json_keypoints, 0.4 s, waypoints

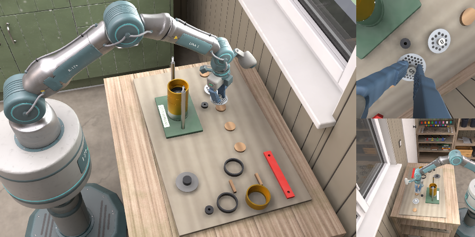R 710 198 86, 9 9 -99, 68 72 13, 19. Base. Camera 492 -837 1182, 3 64 -77, 100 -4 0
{"arm": {"points": [698.9, 187.4, 205.2, 696.8, 184.2, 83.7, 723.1, 211.9, 88.6]}, "base": [0.0, 0.0, 0.000]}

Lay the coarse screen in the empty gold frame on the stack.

{"arm": {"points": [611.6, 179.8, 333.6, 602.6, 170.7, 213.4, 622.5, 191.8, 213.8]}}
